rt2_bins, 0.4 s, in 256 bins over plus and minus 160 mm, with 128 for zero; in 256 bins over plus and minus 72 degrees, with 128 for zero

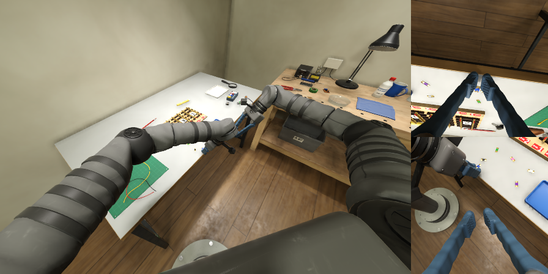R 561 -307 112, 0 59 -81, 100 0 0, 16. L 555 -143 24, 35 25 -90, -59 81 -1, 6. Camera 97 -21 627, 67 -18 -72, -26 -97 0

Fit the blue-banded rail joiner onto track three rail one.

0 152 165 126 157 129 128 223 148 145 153 128 128 79 255
